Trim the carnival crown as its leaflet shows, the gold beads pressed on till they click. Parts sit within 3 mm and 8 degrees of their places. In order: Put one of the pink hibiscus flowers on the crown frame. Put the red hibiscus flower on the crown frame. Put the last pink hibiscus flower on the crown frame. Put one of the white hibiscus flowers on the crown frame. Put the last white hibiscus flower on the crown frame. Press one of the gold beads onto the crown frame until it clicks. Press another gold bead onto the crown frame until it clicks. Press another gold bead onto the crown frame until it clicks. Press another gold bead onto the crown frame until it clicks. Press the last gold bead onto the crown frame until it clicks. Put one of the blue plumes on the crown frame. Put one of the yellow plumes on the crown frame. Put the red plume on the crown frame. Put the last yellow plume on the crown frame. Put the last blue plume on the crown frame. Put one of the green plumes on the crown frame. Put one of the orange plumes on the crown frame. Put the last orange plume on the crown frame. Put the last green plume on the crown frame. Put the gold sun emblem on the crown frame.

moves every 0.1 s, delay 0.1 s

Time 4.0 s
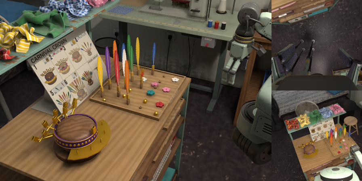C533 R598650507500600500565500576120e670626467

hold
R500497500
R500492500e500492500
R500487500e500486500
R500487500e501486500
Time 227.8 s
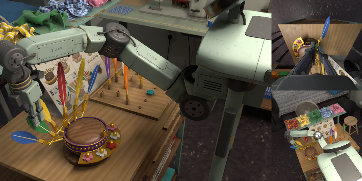C533 R423653443508598516410500543016e483609495

hold
hold
hold
R497497495
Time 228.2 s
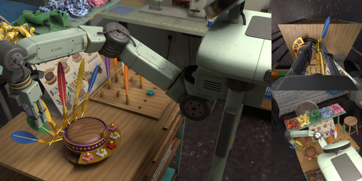C533 R423653443508598516410500543030e483609495

R494493487
R490488478
R486484470
R487484472
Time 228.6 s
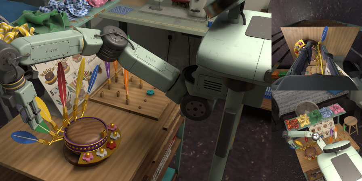C533 R419648435508598515410501543030e480609484

R491486478499500501500
R497488488497498503500
R504486495494497505500
R511483501491495507500
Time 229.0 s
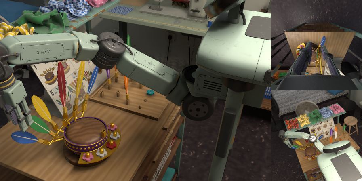C533 R417642429504599511409499541030e480608479

R518479507488494508500
R524478514486493509500e520492561
R530477523485493509500e521505570
R533481534487495508500e525510571
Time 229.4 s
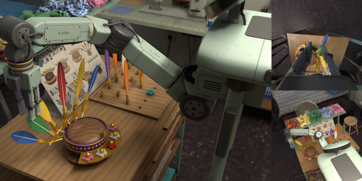C533 R427634434491599493406494532030e488605503

R533487541490497505500e530509564
R533492546493499502500e533509557
R532497549495501499500e533511550
R530500550e532512542
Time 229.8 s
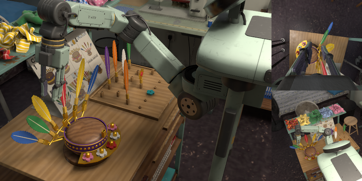C533 R440630452485597482405492531030e501608527

R530502552499502497500e535510539
R528503551500503496500e538506533
R528505551500503496500e538508530
R528505551500503496500e536512528
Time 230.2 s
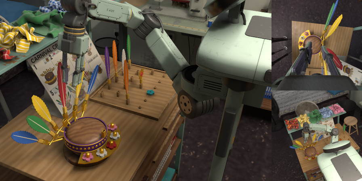C533 R452631473488597481406495535030e516612541

R528505553500503496500e535515526
R528505553500503496500e541510523
R527504551500503497500e545506519
R528503551499503498500e551501515
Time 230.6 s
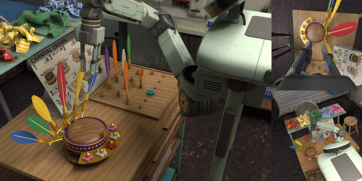C533 R463633495491598481408499539030e534617552

R528502550498503499500e549506513
R528502550498502500500e550506510
R528503550498501501500e549507507
R529505550498501501500e546509505
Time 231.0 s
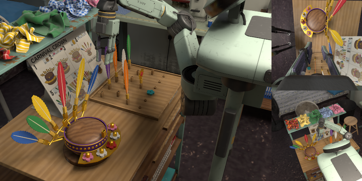C533 R475634516489597478409500542030e555619556

R528507549e544507501
R527510550e541505498
R526513549500500500500e539502495
R524519545e533508497
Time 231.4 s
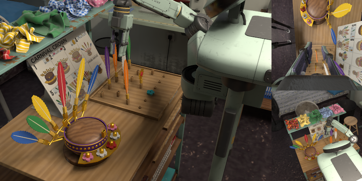C533 R486638536489596476409500542030e572622556

R521525540e530505495
R515530528e524505495
R508533513
R503536503
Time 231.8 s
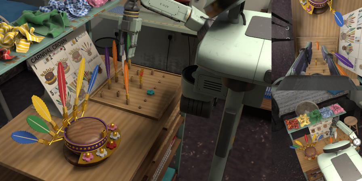C533 R493649548489596476409500542030e582626555

R502538501
R502534500
R501527499
R501517499
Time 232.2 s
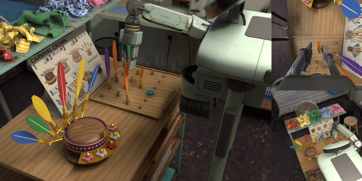C533 R493663548489597476409500542030e586633556

hold
R500501500
R500500500
hold
hold
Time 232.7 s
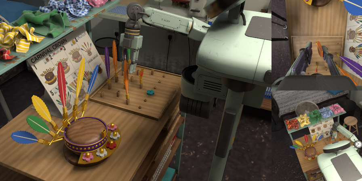C533 R494665548489597477409500542030e586634556

R500500500500500499470
hold
hold
hold
hold
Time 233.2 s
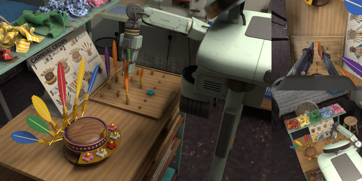C533 R494665548490597477409501542010e586634556

hold
hold
hold
hold
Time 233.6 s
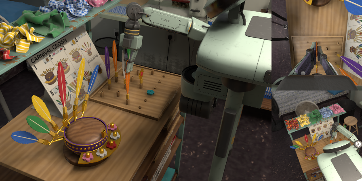C533 R494665548490597477409500542002e586634556

hold
R500498500
R500489500
R500481500
R500479499
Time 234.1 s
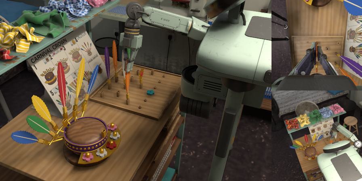C533 R494662548489597477409500542001e585631555

R498479497
R494477492
R490474483
R483472472
